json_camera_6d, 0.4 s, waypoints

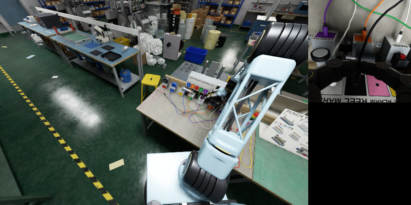R 600 -21 965, 7 48 88, -86 -42 30, 0, tips 0 -14 158, 30 107 170, 0 9 160, -30 106 171. Base. Camera 901, 0 -65 -76
{"arm": {"position": [0.600, -0.021, 0.965], "rotation": [-0.511, 0.772, -0.377, -0.856, -0.420, 0.301], "gripper": 0.000, "thumb": [0.000, -0.014, 0.158], "index": [0.030, 0.107, 0.170], "middle": [0.000, 0.009, 0.160], "ring": [-0.030, 0.106, 0.171]}, "base": [0.000, 0.000, 0.000]}

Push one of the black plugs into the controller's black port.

{"arm": {"position": [0.605, -0.029, 0.970], "rotation": [-0.511, 0.773, -0.375, -0.856, -0.420, 0.300], "gripper": 0.000, "thumb": [0.000, -0.012, 0.156], "index": [0.030, 0.108, 0.169], "middle": [0.000, 0.004, 0.158], "ring": [-0.030, 0.108, 0.169]}, "base": [0.000, 0.000, 0.000]}
